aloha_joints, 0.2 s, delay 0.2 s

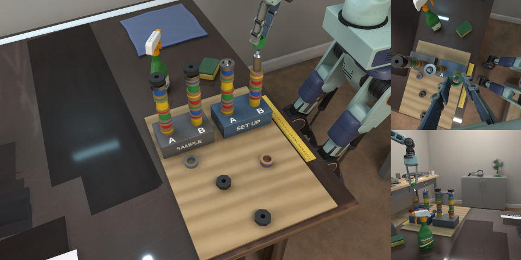R joints -8 6 17 113 -18 60 88, 429 104 324, 15 -19 -97, -81 -58 0, 32. Torso joints 381. Camera 767 851 834, -12 -67 -74, -96 26 -8
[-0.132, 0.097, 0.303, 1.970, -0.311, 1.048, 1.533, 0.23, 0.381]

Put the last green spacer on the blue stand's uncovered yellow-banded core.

[-0.141, 0.139, 0.298, 2.021, -0.344, 0.963, 1.578, 0.20, 0.381]
